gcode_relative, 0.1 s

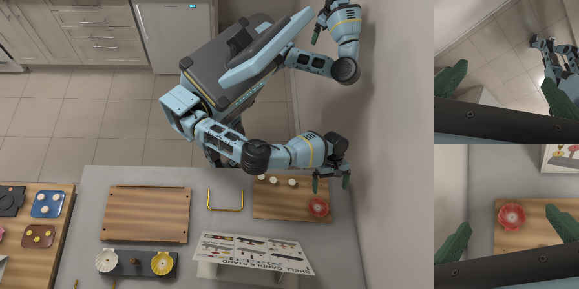R 599 -7 221, 44 -32 -84, -57 -82 1, 110. L 130 477 374, -1 0 -100, 0 -100 0, 110. Base. Camera 591 -582 1378, -34 30 -89, 69 73 -2

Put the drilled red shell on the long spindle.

T1 G91 G1 X0.3 Y0.1 Z-23.3
